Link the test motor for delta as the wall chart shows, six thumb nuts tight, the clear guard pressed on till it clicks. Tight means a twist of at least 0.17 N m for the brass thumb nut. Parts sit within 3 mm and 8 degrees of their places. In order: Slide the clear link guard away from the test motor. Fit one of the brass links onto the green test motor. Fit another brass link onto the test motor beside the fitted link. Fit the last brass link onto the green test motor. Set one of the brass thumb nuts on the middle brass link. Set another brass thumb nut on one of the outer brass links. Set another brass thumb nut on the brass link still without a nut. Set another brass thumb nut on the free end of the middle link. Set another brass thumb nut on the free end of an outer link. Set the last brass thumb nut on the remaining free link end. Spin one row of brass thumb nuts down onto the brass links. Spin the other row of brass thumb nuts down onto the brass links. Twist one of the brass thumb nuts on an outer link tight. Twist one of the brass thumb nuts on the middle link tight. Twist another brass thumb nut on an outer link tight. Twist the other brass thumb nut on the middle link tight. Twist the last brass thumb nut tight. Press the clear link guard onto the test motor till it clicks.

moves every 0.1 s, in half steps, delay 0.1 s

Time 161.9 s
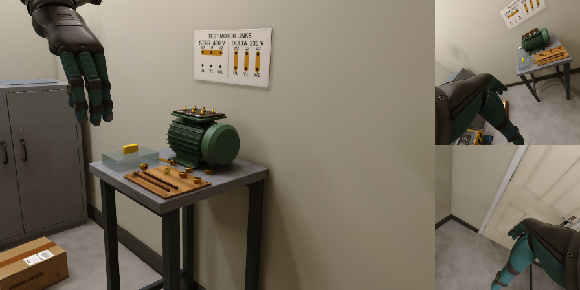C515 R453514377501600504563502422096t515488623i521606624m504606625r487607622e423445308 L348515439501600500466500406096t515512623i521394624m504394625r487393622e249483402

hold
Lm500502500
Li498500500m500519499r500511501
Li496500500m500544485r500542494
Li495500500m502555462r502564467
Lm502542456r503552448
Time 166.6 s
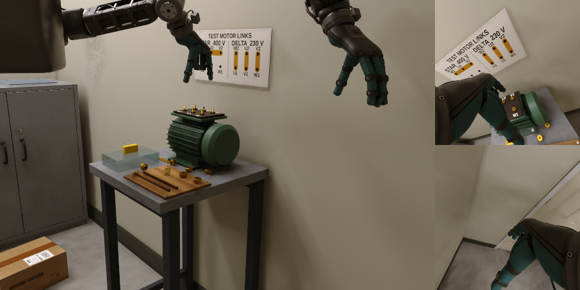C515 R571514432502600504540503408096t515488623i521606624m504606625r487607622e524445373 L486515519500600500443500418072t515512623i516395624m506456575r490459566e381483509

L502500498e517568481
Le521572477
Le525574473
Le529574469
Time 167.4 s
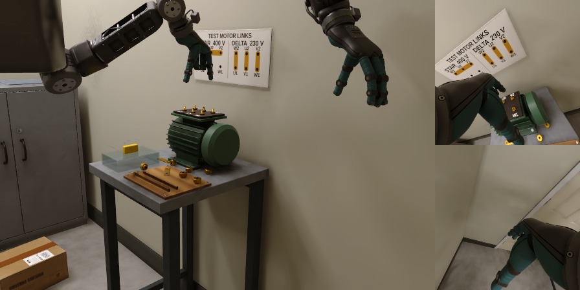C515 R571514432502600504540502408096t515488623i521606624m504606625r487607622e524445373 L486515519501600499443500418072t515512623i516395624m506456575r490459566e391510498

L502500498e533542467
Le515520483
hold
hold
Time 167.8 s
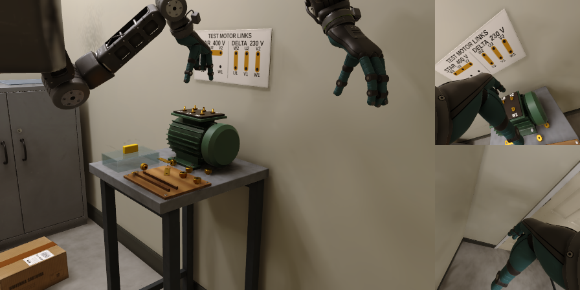C515 R571514432502600504540502408096t515488623i521606624m504606625r487607622e524445373 L486515519501600499443500418072t515512623i516395624m506456575r490459566e398520492

L500500500
Lt500499500i500501500
L490506502t500488501i500511501
L478516503500502502500t500491501i500509501
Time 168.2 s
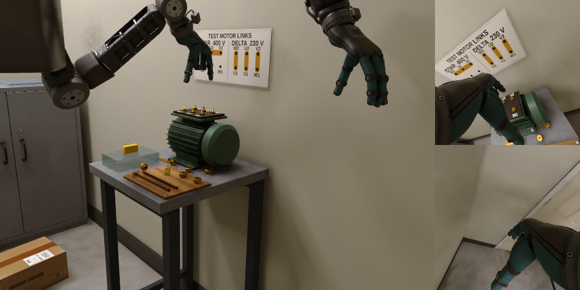C515 R571514432502600504540502408096t515488623i521606624m504606625r487607622e524445373 L486515519501600500443500418070t515511623i516396624m506456575r490459566e398519492

L460532506504504508500t500492501i500508501
L444548508511506516500
L434556510517508521500t500489501i500512501m500500498r500500499
L432558511521508525500t500498500i500501500m500500499r500501500
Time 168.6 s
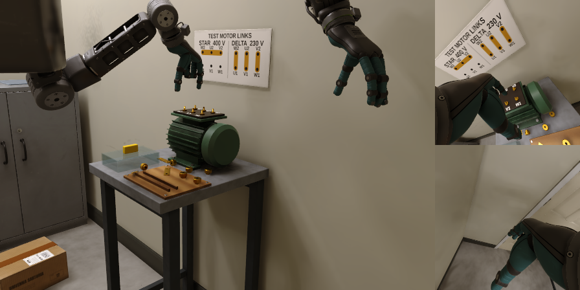C515 R571514432502600504540503408096t515488623i521606624m504606625r487607622e524445373 L476523521493600505441500420055t515501625i516406625m506456575r490459566e389520489

L436558510523508527500t500487501i500512501m500500498r500500499
L440556508521510527500t500502499i500496499m500500501r500500501
L442554508521510527500
L442554508523510527500t500506499
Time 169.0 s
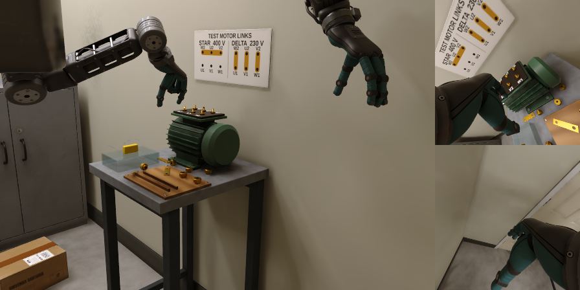C515 R571514432502600504540503408096t515488623i521606624m504606625r487607622e524445373 L462535523475594521435500424045t515494625i516413626m506456574r490460566e373517486

L442558508525510527500
L440560508525510525500
L438562510523508523500
L434566512523508523500
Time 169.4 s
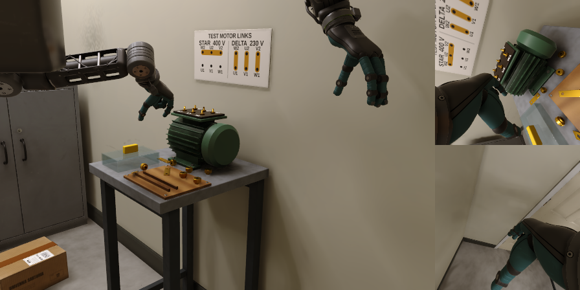C515 R571514432502600504540503408096t515488623i521606624m504606625r487607622e524445373 L448547526460583540430500429051t515498624i516408625m506456574r490460566e361511483

L438566512521508519500e459474486
L446560512515506513500e467478487
L462546511506502508500e480488489
L476534509502500502500
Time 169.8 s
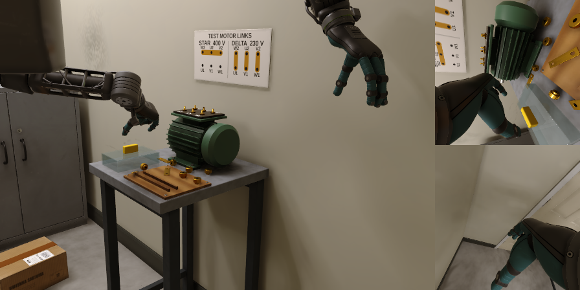C515 R571514432502600504540503408096t515488623i521606624m504606625r487607622e524445373 L436559529452571552427500432052t515498624i516408625m506456574r490460566e352506480

L490520504
L496508500500500500500
hold
L500500500
hold
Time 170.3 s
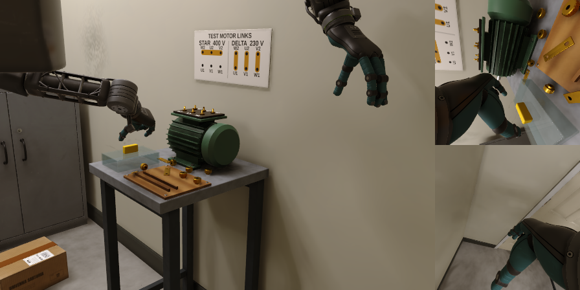C515 R571514432502600504540503408096t515488623i521606624m504606625r487607622e524445373 L434563530452571552427500432052t515498624i516408625m506456574r490460566e351506478

hold
L498504502
L490520510
L481538517
L481546519
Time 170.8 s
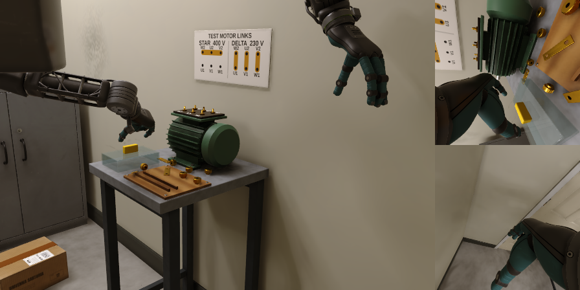C515 R571514432502600504540502408096t515488623i521606624m504606625r487607622e524445373 L433564531452571552427500432052t515498624i516408625m506456574r490460566e351506478

L487544515
L492530510
L496516504
L498506502
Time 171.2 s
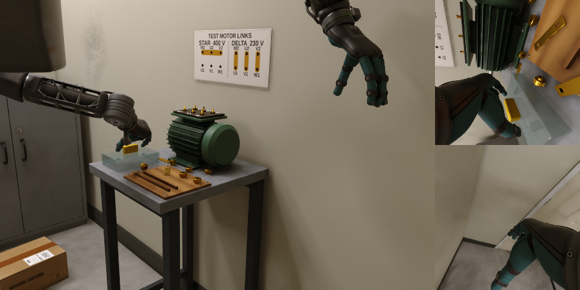C515 R571514432502600504540502408096t515488623i521606624m504606625r487607622e524445373 L429573534452571552427500432052t515498624i516408625m506456574r490460566e350508476

hold
L500500500
hold
Lt500494500i500507500
hold
Li500507500
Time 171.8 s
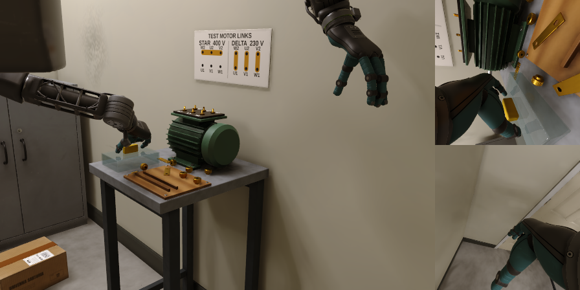C515 R571514432502600504540502408096t515488623i521606624m504606625r487607622e524445373 L429574534452571552427500432050t515497624i516409625m506456574r490460566e351508476

Lt500495500i500506500
Lt500495500i500506500
Li500506500
Lt500496500i499505500
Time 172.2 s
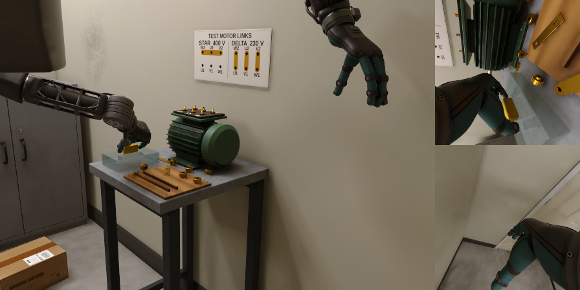C515 R571514432502600504540502408096t515488623i521606624m504606625r487607622e524445373 L429574534452571552427500432038t515490624i516418625m506456574r490460566e350508476

Lt500497500i500504500
Lt500496500i500504500
Lt500496500i500499500
Lt500499500i500500501
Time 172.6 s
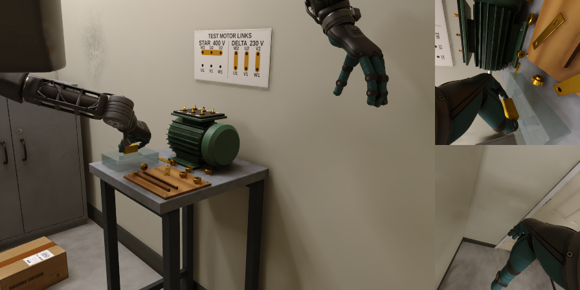C515 R571514432502600504540503408096t515488623i521606624m504606625r487607622e524445373 L429574534452571552427500432032t515486624i515423625m506456574r490460566e351508476

Lt501492499i501508499m500500499r500500499
Lt501484498i501517497m500500497r500500497
Lt501479496i502522495
Lt501479496m500500497r500500497
L500494500t501477495i502522495m500500497r500500497
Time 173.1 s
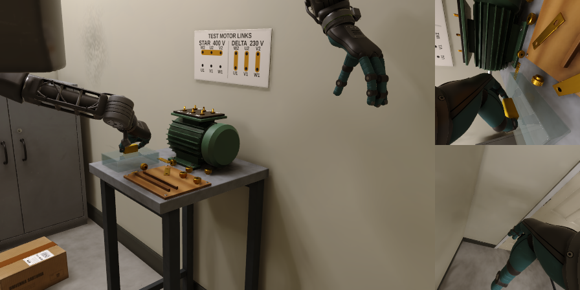C515 R571514432502600504540502408096t515488623i521606624m504606625r487607622e524445373 L429574534452571552427500432029t515484624i515425625m506456572r490459564e351508476

L498488500t502478496m500500497r500500497e496490508
L492486502m500500497r500500497
L486486507t501478496i503522495m500500497r500500497
L472488509
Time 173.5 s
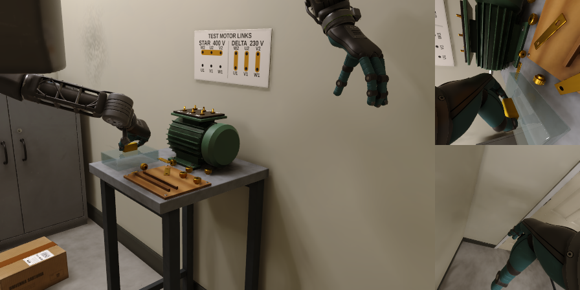C515 R571514432502600504540503408096t515488623i521606624m504606625r487607622e524445373 L429572534452571552427500432029t516484624i514425625m506456568r490459560e350506477

L462494509m500500497r500499497
L464502509
L472506507m500500497
L486504505m500499498r499499499
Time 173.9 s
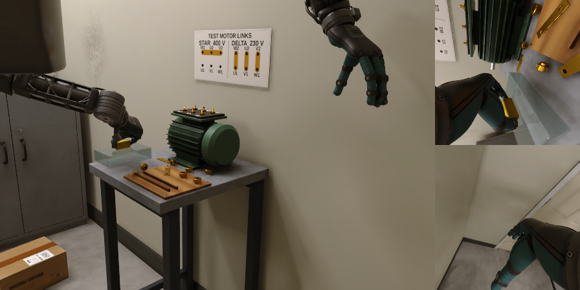C515 R571514432502600504540503408096t515488623i521606624m504606625r487607622e524445373 L422571536452571552427500432029t515484624i515425625m506456565r490459557e345502475

hold
L500500500
hold
L498500500
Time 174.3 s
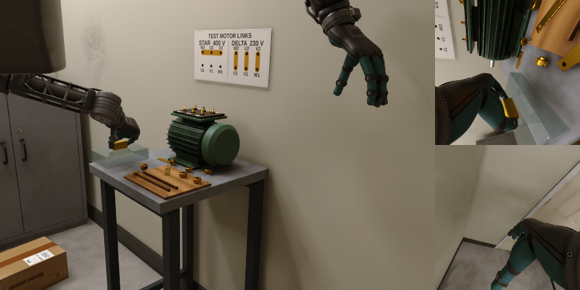C515 R571514432502600504540503408096t515488623i521606624m504606625r487607622e524445373 L420572537452571552427500432029t515484624i515425625m506455563r489458556e344501474

hold
L500500500
hold
hold
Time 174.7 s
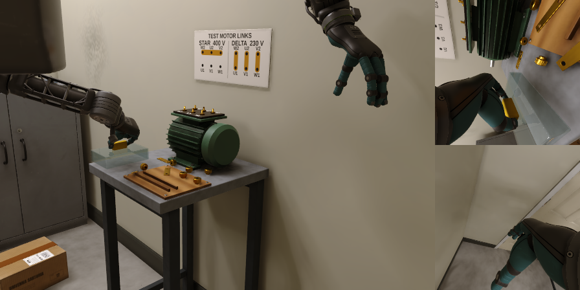C515 R571514432502600504540502408096t515488623i521606624m504606625r487607622e524445373 L420572537452571552427500432029t515484624i515425625m506455563r489458556e344501474

L500504500
L500510500
L500512500t499478495r500499500
L500510502
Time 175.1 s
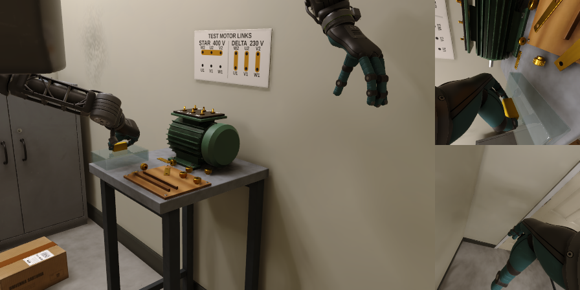C515 R571514432502600504540502408096t515488623i521606624m504606625r487607622e524445373 L420573536452571552427500432029t515484624i515425625m506455563r489458556e344502473

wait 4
Lt501483497i502517497
Lt500494499i501506499
Lt500501500i500499500
Lt500503500i500497500
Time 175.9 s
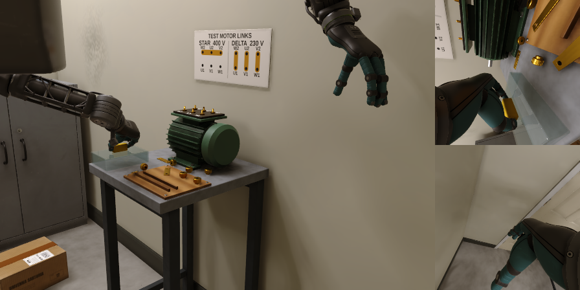C515 R571514432502600504540503408096t515488623i521606624m504606625r487607622e524445373 L420574537452571552427500432030t514485624i515424625m506455563r489457556e345503473

Lt500505500i500495500
Lt501516500i501483500m500501505r500502504
Lt501513500i500485500m500500506r500501505
Li500490500m500500506r500501505
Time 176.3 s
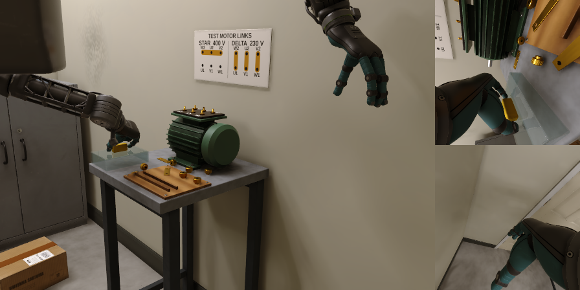C515 R571514432502600504540503408096t515488623i521606624m504606625r487607622e524445373 L420574537452571552427500432046t514495624i515412625m506456565r489458558e345503473

Lt501502500i500498500m500500506r501501505
Lm500501505r501501504
Lm500501504r500501504
Lr500501502
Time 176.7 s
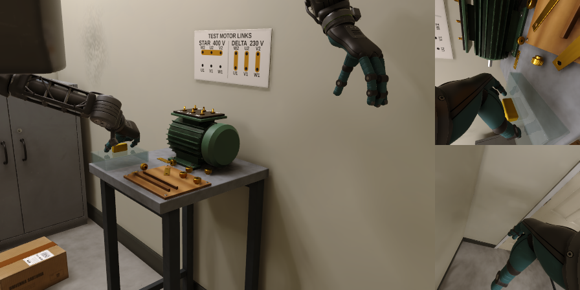C515 R571514432502600504540503408096t515488623i521606624m504606625r487607622e524445373 L420574537452571552427500432053t515500624i515407625m506456573r490459565e345503473

L500498498
L504490496
L506480494e498488506
L502476500
L496480506
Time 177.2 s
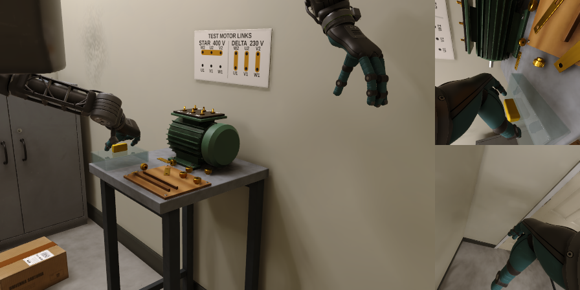C515 R571514432502600504540502408096t515488623i521606624m504606625r487607622e524445373 L420572536452571552427500432053t515500624i515407625m506457574r490460566e344502474

L494490504
hold
hold
hold
